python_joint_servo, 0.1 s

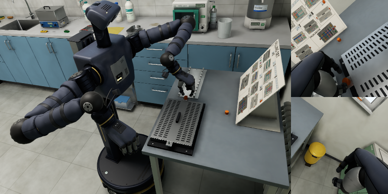R joints 107 88 -83 118 83 -79 31, 459 -401 1083, 0 0 -100, 100 0 0, 5, tips 15 33 124, 16 61 125, 6 44 74, -10 40 66, -21 39 59. L joints 105 39 -107 132 58 -86 107, 451 118 953, 0 0 -100, -98 -18 0, 14, tips 15 -27 124, 15 -67 126, 6 -44 72, -10 -40 66, -21 -39 60. Torso joints 653. Base. Camera 834 -765 1707, -48 63 -61, 85 52 -13
right.servo_j([1.866, 1.534, -1.451, 2.058, 1.450, -1.371, 0.534])
right.gripper.move(0.005)
right.move_thumb(0.015, 0.033, 0.124)
right.move_index(0.016, 0.061, 0.125)
right.move_middle(0.006, 0.044, 0.074)
right.move_ring(-0.010, 0.040, 0.066)
right.move_little(-0.021, 0.039, 0.059)
left.servo_j([1.838, 0.676, -1.869, 2.302, 1.012, -1.499, 1.867])
left.gripper.move(0.014)
left.move_thumb(0.015, -0.027, 0.124)
left.move_index(0.015, -0.067, 0.126)
left.move_middle(0.006, -0.044, 0.072)
left.move_ring(-0.010, -0.040, 0.066)
left.move_little(-0.021, -0.039, 0.060)
torso.move(0.653)
base.move(0.000, 0.000, 0.000)

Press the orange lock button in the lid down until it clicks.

right.move_thumb(0.015, 0.032, 0.124)
right.move_middle(0.006, 0.044, 0.073)
right.move_ring(-0.010, 0.041, 0.065)
right.move_little(-0.021, 0.039, 0.060)
left.servo_j([1.833, 0.682, -1.868, 2.271, 1.010, -1.481, 1.835])
left.gripper.move(0.015)
left.move_thumb(0.015, -0.026, 0.124)
left.move_index(0.015, -0.068, 0.125)
left.move_middle(0.006, -0.044, 0.073)
left.move_little(-0.021, -0.039, 0.059)
